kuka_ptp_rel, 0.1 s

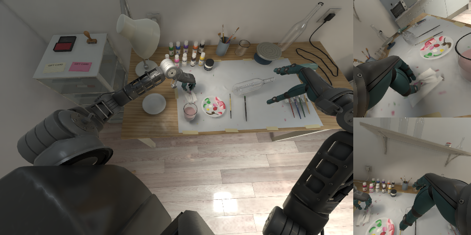R joints 54 13 -28 90 57 -72 13, 630 7 349, 2 51 -86, 80 50 31, 96, tips 15 -12 123, 21 106 124, 4 106 125, -13 107 122. L joints 9 40 -7 101 51 -64 -15, 549 333 55, 4 -2 -100, -90 44 -5, 15, tips 15 -32 124, 21 -62 125, 4 -62 125, -13 -62 122. Torso joints 402. Base. Camera 197 42 700, 24 27 -93, 76 -65 0

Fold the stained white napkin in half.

L: PTP_REL {A1 -0.01, A2 -0.05, A3 0.01, A4 -0.15, A5 -0.16, A6 0.13, A7 0.09}
L: GRIP(17.0)
L: SET_thumb({thumb_x 0.0, thumb_y 3.4, thumb_z 0.0})
L: SET_index({index_x 0.0, index_y -3.5, index_z 0.0})
L: SET_middle({middle_x 0.0, middle_y -3.5, middle_z 0.0})
L: SET_ring({ring_x 0.0, ring_y -3.5, ring_z 0.0})
